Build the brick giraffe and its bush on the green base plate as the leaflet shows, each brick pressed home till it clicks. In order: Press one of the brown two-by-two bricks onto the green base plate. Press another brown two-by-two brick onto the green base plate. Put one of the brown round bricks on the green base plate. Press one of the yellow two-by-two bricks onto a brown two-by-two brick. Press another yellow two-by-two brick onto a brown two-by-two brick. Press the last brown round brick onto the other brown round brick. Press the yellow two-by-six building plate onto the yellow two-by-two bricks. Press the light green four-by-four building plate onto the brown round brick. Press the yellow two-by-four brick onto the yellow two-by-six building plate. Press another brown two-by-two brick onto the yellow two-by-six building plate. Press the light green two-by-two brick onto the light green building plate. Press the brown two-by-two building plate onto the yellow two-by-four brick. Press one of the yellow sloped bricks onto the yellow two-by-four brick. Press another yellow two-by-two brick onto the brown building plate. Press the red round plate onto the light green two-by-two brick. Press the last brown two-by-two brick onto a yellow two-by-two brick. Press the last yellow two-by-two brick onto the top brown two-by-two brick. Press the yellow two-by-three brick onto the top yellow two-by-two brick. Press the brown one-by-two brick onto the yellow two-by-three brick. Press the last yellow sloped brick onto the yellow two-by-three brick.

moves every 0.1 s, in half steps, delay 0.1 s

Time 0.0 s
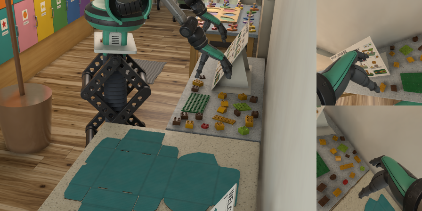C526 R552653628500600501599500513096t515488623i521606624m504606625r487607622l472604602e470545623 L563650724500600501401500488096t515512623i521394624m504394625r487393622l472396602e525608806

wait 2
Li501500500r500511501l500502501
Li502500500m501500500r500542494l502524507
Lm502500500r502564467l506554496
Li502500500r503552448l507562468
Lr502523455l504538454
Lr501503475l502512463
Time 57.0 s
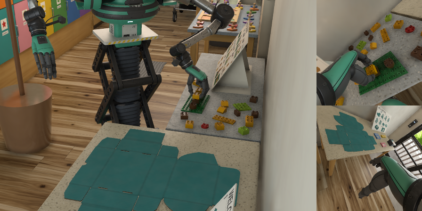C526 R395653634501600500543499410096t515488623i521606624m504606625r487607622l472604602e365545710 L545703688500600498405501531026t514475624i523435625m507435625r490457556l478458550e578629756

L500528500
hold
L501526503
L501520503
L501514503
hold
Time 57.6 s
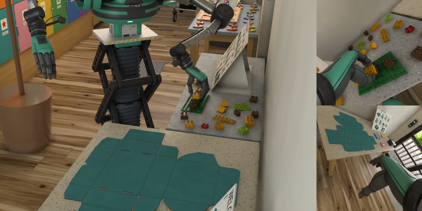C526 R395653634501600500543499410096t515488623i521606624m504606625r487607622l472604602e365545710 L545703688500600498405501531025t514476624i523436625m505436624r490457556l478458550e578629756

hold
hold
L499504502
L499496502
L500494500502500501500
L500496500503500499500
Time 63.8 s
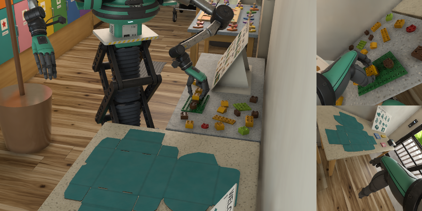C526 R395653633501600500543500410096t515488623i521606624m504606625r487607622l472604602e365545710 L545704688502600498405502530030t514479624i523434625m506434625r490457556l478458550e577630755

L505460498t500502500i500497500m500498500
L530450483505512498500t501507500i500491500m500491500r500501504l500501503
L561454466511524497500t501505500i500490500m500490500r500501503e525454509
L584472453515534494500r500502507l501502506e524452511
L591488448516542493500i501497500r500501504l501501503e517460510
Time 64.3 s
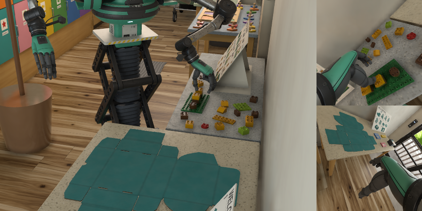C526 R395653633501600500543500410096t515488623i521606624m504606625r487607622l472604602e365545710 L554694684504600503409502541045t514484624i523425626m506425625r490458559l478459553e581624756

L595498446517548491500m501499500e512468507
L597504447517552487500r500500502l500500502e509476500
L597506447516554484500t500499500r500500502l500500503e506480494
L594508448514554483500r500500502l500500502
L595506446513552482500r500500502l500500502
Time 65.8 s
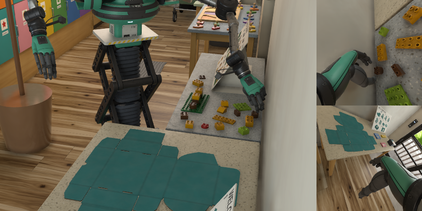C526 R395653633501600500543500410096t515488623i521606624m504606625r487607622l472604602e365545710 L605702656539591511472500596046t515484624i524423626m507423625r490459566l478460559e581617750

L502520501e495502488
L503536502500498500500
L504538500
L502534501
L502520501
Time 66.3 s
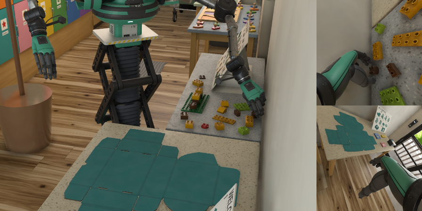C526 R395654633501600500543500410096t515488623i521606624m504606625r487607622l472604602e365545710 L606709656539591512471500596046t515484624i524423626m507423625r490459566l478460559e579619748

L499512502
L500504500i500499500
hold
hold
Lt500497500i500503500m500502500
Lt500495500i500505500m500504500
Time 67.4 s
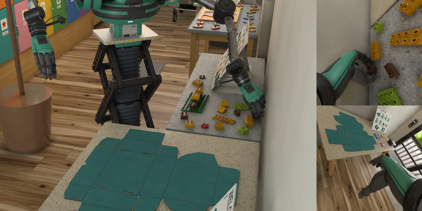C526 R395653633501600500543500410096t515488623i521606624m504606625r487607622l472604602e365545710 L606710656539591511471501596034t515477624i523428626m507429625r490459566l478460559e578621747

Lt500497500i501506499m500504500
Lt500496500i501506499m500504500
Lt500499500i500506499m500504500
Li499500500m500499500
Lt501488497i499505499m499504498r500500499l501500499
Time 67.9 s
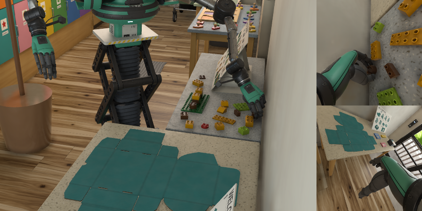C526 R395653633501600500543500410096t515488623i521606624m504606625r487607622l472604602e365545710 L606710656539591511471501596028t515475624i524432625m507434625r490459566l478460559e578621747

Lt503476493i499510497m499509496r500500497l501500497
L501504503t504469489i499515496m499514495
Li498515495r500500497
Li498516495m500514495r500500497l501500498
Ll501499498
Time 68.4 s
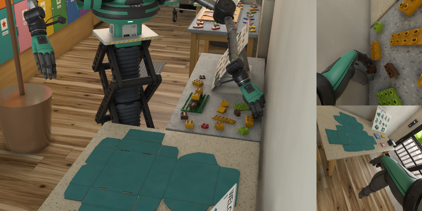C526 R395653633501600500543500410096t515488623i521606624m504606625r487607622l472604602e365545710 L606710656539591511471501596024t515472624i523432625m506435625r490459563l479460557e578621747

Lt503472489r500500497l500499498
Lr500500497l500500498
L499500502
L498476503502498501500r500499497l500500498
L491452504502494501500
L458442509500476500500t502475491i498515496m499512495l500499498
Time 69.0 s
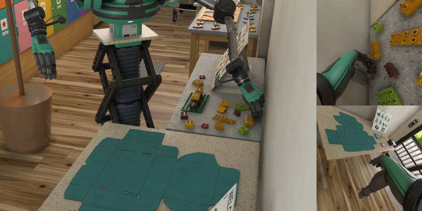C526 R395653633501600500543500410096t515488623i521606624m504606625r487607622l472604602e365545710 L606710657539591511471500596024t515472624i524433625m506435625r490460559l479460553e579620748

L423450518500458500500t502472490i498516495m499514494r500499499
L402462523500442500500l500499499e490500473
L397476524501432503500r499499499e476510454
L398486522501428503500t503472490r499499499e464520443
L402490523502426501500e455526438
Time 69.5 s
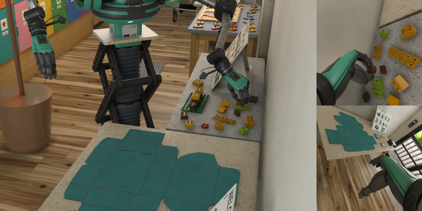C526 R395653633501600500543500410096t515488623i521606624m504606625r487607622l472604602e365545710 L587697662531592524436501576024t514472624i524433625m506435625r490458556l478459551e578618745

L405490522503424499500e448530438
L404488524502424501500e444530441
L401488524500426500500
L397492527501428498500e443522451
L398496525503438499500e451496449
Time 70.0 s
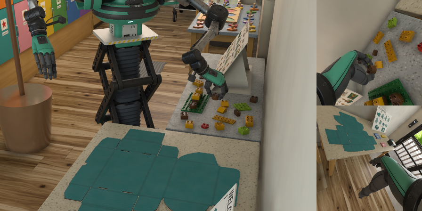C526 R395653633501600500543500410096t515488623i521606624m504606625r487607622l472604602e365545710 L560694668508593536402502519024t514472624i524433625m506435625r490457556l478458551e566625731

L409502522502448501500e461474451
L437514517502464501500e472476461
L465524510502478501500e479490477
L486518504e486498488
Lt504475492i497515496m500512495
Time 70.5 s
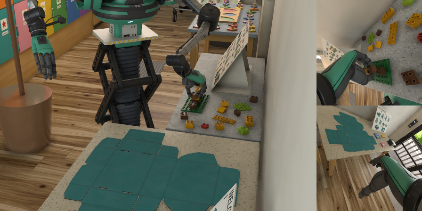C526 R395654633501600500543500410096t515488623i521606624m504606625r487607622l472604602e365545710 L541696673495593537402502480024t514472624i524433625m506435625r490457556l478458551e557623721

L499500502500500500500t503480494i498512497m500510496
hold
L500500500
L500502500
L499512502499498497500
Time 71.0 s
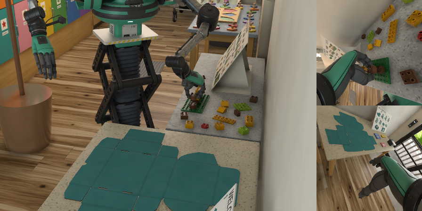C526 R395653633501600500543500410096t515488623i521606624m504606625r487607622l472604602e365545710 L540697674494593537403502478024t514473624i524433625m506435625r490457556l478458551e556623720

L498522503498496495500e491502495
L499522502e491498492
L500518500e492496493
L500514500
L500514500
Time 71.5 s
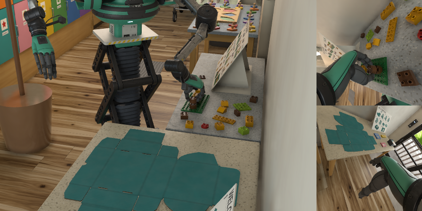C526 R395653633501600500543500410096t515488623i521606624m504606625r487607622l472604602e365545710 L540702674495593536403504476024t514473624i524433625m506435625r490457556l478458551e554623719

L500516500
L500520500t504476492i498513496m500511496
L500524500t505473491i498514495m500512495
L499520502t505471490i497516495m500513495
L499520502t505471489i498515495
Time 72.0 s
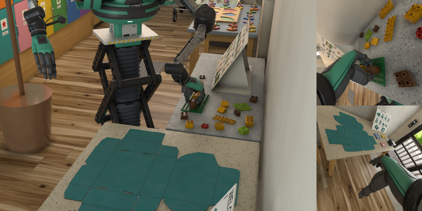C526 R395653634501600500543499410096t515488623i521606624m504606625r487607622l472604602e365545710 L540704674495593536403505476024t513473624i524434625m506435624r490457556l478458551e552624719

hold
L501514503
L501508503
hold
L499508502
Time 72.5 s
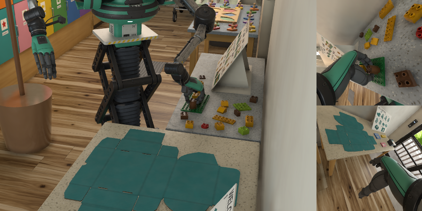C526 R395654634501600500543499410096t515488623i521606624m504606625r487607622l472604602e365545710 L540704674495593536403504476023t513472623i524433625m506435624r490457556l478458551e552624719

hold
hold
L499504502t502485496i499508498m499507498
L499500502t499500500i500501500m500501500
L502500501t500501500i500499500m500499500
L499496502t500501500i500499500m500498500
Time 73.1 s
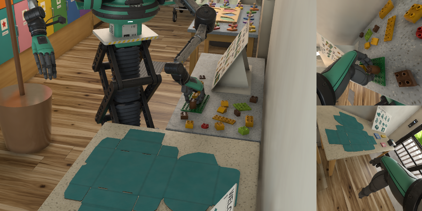C526 R395653633501600500543500410096t515488623i521606624m504606625r487607622l472604602e365545710 L540704674495593536403504476026t514474624i524432625m506434625r490457556l478458551e553624719

L499480502t500501500i500498500m500498500e509482496
L500464500t500502500i500497500m500497500e514464492
L500454500t500509500i499491500m500491500r500500503l500501503e514456492
L500452500t501508500i499492500r500501504e513456493
L500470500i500495500r500502507l501502506e507472495
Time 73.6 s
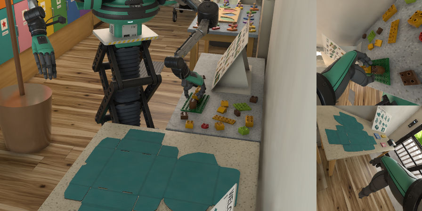C526 R395653633501600500543500410096t515488623i521606624m504606625r487607622l472604602e365545710 L540696674495593535403504476038t514480624i524426625m506427625r490458557l478459552e555618718

L501490503i500499500
Lr500500504l500500503
Lr500500502l500500502
Lr500500502
Lt500503501i499496501m500504498
Lt501512502i497486502m499520488
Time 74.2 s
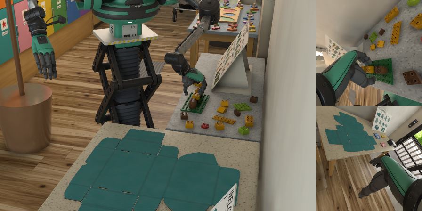C526 R395653633501600500543500410096t515488623i521606624m504606625r487607622l472604602e365545710 L540694674495593536403504476046t514484624i524423625m506423625r490459564l478461558e557614717

Lt500520501i495477500m499528472
Lt501521499i494479498m500527458r500500501l501500501
Lt500518497i494486496m501514464
Lm501505481
Lm500502493
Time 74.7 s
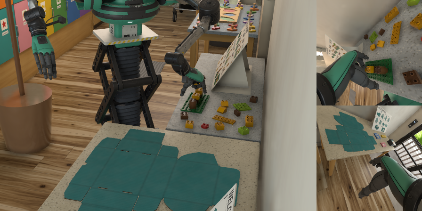C526 R395653633501600500543500410096t515488623i521606624m504606625r487607622l472604602e365545710 L540694674495593536403504476066t515507624i517397625m506456583r490459566l479461559e557614717

Lm500500496
hold
hold
hold
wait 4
L515504486497522501500t500490502i500503500e499478493
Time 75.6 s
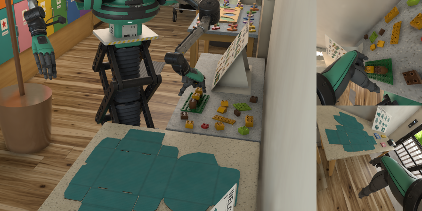C526 R395653633501600500543500410096t515488623i521606624m504606625r487607622l472604602e365545710 L540694674495593536403504476070t515513623i515399625m506456574r490459566l479461559e557614717

L529508473496544500500t500485502i500508500e505466496
L534510469495560502500t500485500i500509500e514470503
L532512472495566502500t500488494i500506499
L531510474495570502500t500489488i500508491
L529510477494570503500t501489484i500510485
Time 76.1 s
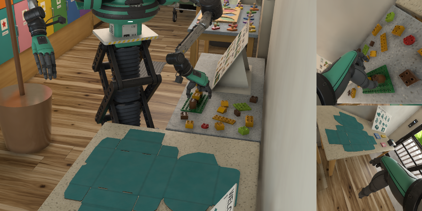C526 R395654633501600500543500410096t515488623i521606624m504606625r487607622l472604602e365545710 L547696668508594533401503515048t515495623i515409626m506456574r490459566l479461559e559608718

L526510478494570503500t501490487i501511483
L525510480494570503500t501495493i501508489
L522512481494570506500t500497498i500503496
L522514481494570506500i500501499
L523514479496570507500t500499500i500501500e545508558
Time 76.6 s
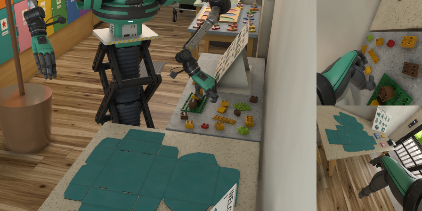C526 R395653633501600500543500410096t515488623i521606624m504606625r487607622l472604602e365545710 L554699661522596519430502572028t516483607i516424608m506456574r490459566l479461559e569603726

L525516480496570507500i500501500
L524518482496570507500e534512554
L523518479496570507500e525508542
L524520477499570506500e515504527
L526520478501570507500e502488501
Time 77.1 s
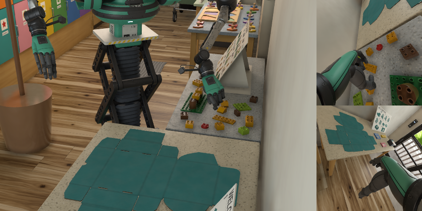C526 R395653633501600500543500410096t515488623i521606624m504606625r487607622l472604602e365545710 L560704655524597502488501599026t516482607i516425608m506456574r490459566l479461559e578605738

L528512479501564507500e485462469
L530502480499552506500
L522496485498530503500
hold
hold
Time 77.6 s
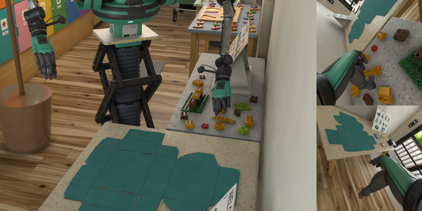C526 R395654633501600500543500410096t515488623i521606624m504606625r487607622l472604602e365545710 L567707650518598493537500593026t516482607i516425608m506456574r490459566l479461559e574596731

hold
hold
hold
hold
L500498500e506506510
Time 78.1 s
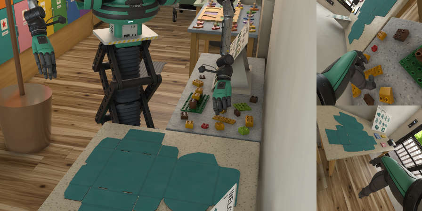C526 R395653633501600500543500410096t515488623i521606624m504606625r487607622l472604602e365545710 L567707650518598493538500593026t516482607i516425608m506456574r490459566l479461559e573596730

Le507508511
Le510516515
Le513522521
L500500500e519534531
Le519540536
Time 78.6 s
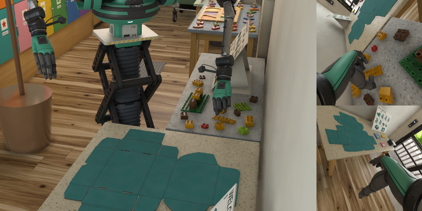C526 R395653633501600500543500410096t515488623i521606624m504606625r487607622l472604602e365545710 L567707650518598493537500593026t516482607i516425608m506456574r490459566l479461559e576599734

Le517544539
Le513546537
L502498501e510548535
Le506544531
hold
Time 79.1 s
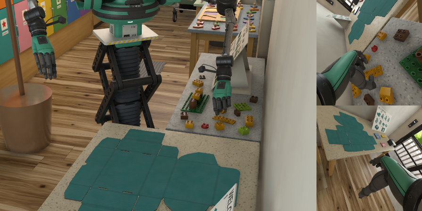C526 R395654633501600500543500410096t515488623i521606624m504606625r487607622l472604602e365545710 L567707650518598493537500593026t516482607i516425608m506456574r490459566l479461559e580611743

hold
hold
L500500500
hold
L506494497500506500500
L518484492500518500500e499506502
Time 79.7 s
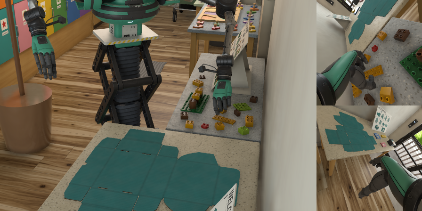C526 R395653633501600500543500410096t515488623i521606624m504606625r487607622l472604602e365545710 L567707650518598493537500593026t516482607i516425608m506456574r490459566l479461559e580614745

L525478489499528502500
L520496493501526503500
L512514495501520503500
L505514496499512502500
hold
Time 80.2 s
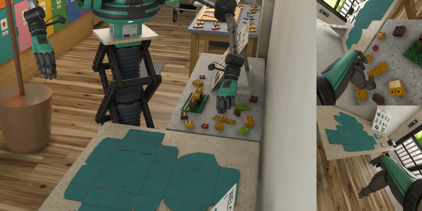C526 R395653633501600500543500410096t515488623i521606624m504606625r487607622l472604602e365545710 L571705648515598491553500585026t516482607i516425608m506456574r490459566l479461559e578618745

hold
L499502502
L502520501
L504538498500502500500
L502540497
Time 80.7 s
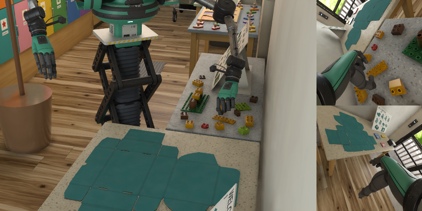C526 R395653633501600500543500410096t515488623i521606624m504606625r487607622l472604602e365545710 L572707647514598490556501583026t516482607i516425608m506456574r490459566l479461559e577620745

L503534499
L502524501
L500514500
L500508500
L500502500
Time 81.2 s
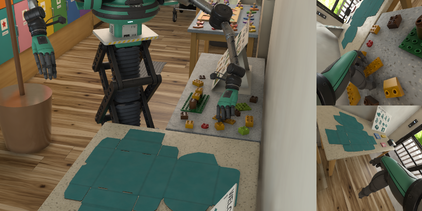C526 R395653633501600500543500410096t515488623i521606624m504606625r487607622l472604602e365545710 L572716647514599490557501582026t516482607i516425608m506456574r490459566l479461559e573626742

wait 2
L500502500
L500504500
hold
Li500499500
hold
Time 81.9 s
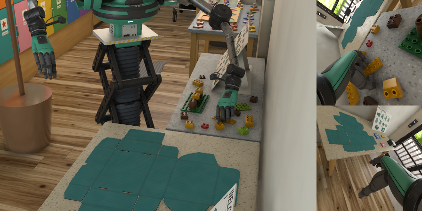C526 R395653633501600500543500410096t515488623i521606624m504606625r487607622l472604602e365545710 L572716647514598490556501583026t516482606i516425607m506456574r490459566l479461559e573627742

hold
Lt500495500i500504501
L500502500
Li501505500
L502502501i501505500
Li501505500
Lt500501500i500505500
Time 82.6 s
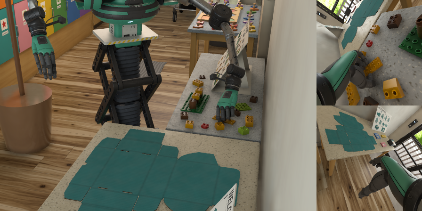C526 R395654633501600500543500410096t515488623i521606624m504606625r487607622l472604602e365545710 L572716647514598490557501582019t516477606i517429607m506456574r490459566l479461559e573627742

Lt500505500i500505500
Lt501500500i500501500
Lt501495499i501503499m500500498r500500498l500500499
Lt501490498i501506498m500500497r500500497l500500497
Lt501490498i501508497m500500497
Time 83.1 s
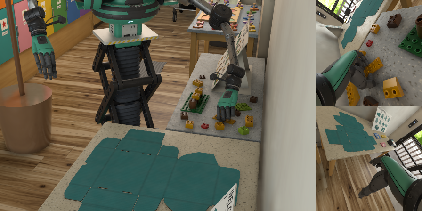C526 R395653633501600500543500410096t515488623i521606624m504606625r487607622l472604602e365545710 L572716647514599490556501583017t517477606i518434607m506456573r490459565l479461559e573627742

Lt500490497i501509496m500500497r500500497
Lt501490497m500500497r500500497l501499498
L500498500i502510496m500500497l501499498
L498476499t501491497m500500497r500500497l501499498
L497452505t500493497i501509497m500500497l500500498
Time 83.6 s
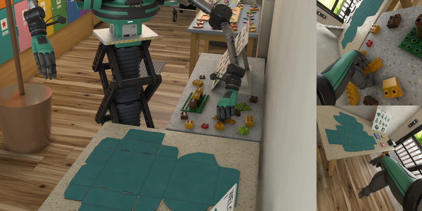C526 R395653633501600500543500410096t515488623i521606624m504606625r487607622l472604602e365545710 L572716647514599490556500583016t517475607i517433607m506456568r490459561l479460555e573626743

L484438532i501508497m500500497r500499497l500500498e543442538
L470442566501500498500t500495497i501507497m500500497l500500498e551432561
L460454587t500494498i501508497r500499498l500499498e545440574
L456466594502498501500t500493497i502509496m500499498r500499498
L460476583502484504500t500492497i502510496l500499499
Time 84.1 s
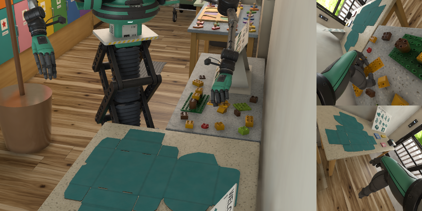C526 R395653633501600500543500410096t515488623i521606624m504606625r487607622l472604602e365545710 L566702661515598489556500583016t517475607i517433608m506456564r490458557l478459552e584613755

L467484566502470504500t500491496r500499499
L470488552502460501500
L476490542502448501500
L482490536502436501500
L486492533500432500500
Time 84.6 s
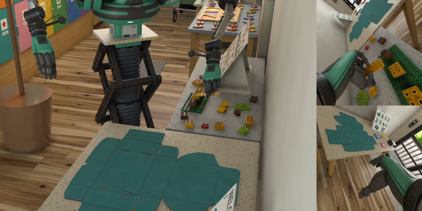C526 R395653633501600500543500410096t515488623i521606624m504606625r487607622l472604602e365545710 L558698677516599496524500597016t517475607i518433608m506455563r490457556l478458551e587611771

L485492531498430499500
L486492529500428500500
L486492529500428500500
L485494531500430500500
L485496531500430500500
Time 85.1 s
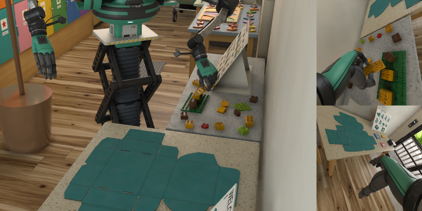C526 R395653633501600500543500410096t515488623i521606624m504606625r487607622l472604602e365545710 L555695685516599504467501594016t517475607i518433608m506455563r490457556l478458551e585618772

L484496532503430499500
L482498536503430499500
L483498539503430499500e480532463
L484506537503436499500e479530465
L486518529503448499500
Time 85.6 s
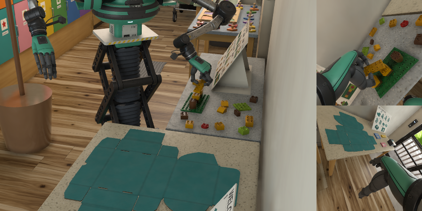C526 R395653633501600500543500410096t515488623i521606624m504606625r487607622l472604602e365545710 L550694695509599512413502550016t517475607i518433608m506455563r490457556l478458551e581627764

L489524519503464499500
L495514509t499493497
L499506502502496501500t499496498i501507497
Lt499497498i500505497
hold
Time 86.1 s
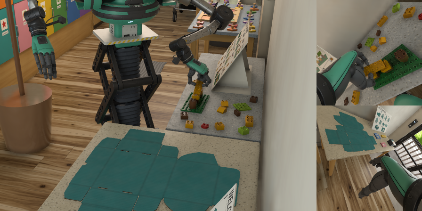C526 R395653633501600500543500410096t515488623i521606624m504606625r487607622l472604602e365545710 L548697698507599514405502530016t517475607i518433608m506455563r490457556l478458551e578632761

L499504502484502505500
L500514500444504519500i501506498
L500522504426504525500
L499518506453504517500t500496498i501507498
L496516502483502506500t500495498
